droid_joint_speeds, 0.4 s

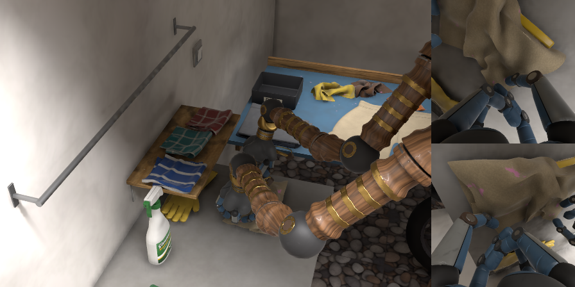R joints -50 37 96 88 -19 -89 -87, 650 -245 945, 17 28 -95, 71 63 31, 32, tips 0 -26 170, -25 0 113, 0 25 179, 14 0 153. L joints 24 42 -91 77 44 -67 58, 641 -61 932, 10 -21 -97, -100 -2 -10, 38, tips 0 20 175, -25 0 113, 0 -37 179, 15 0 152. Torso joints 666. Base. Camera 279 1205 2206, 27 -76 -59, -95 -32 -1

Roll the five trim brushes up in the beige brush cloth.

[0.02, -0.05, -0.01, -0.06, 0.09, 0.04, -0.11, 0.84, 0.000, 0.000, -0.003, 0.000, 0.000, 0.000, 0.000, 0.000, 0.000, 0.000, 0.000, 0.000, 0.00, -0.01, -0.01, 0.00, -0.03, 0.01, 0.01, 0.81, 0.000, 0.000, 0.000, 0.000, 0.000, 0.000, 0.000, 0.000, 0.000, 0.000, 0.000, 0.000, 0.000, 0.000, 0.000, 0.000]
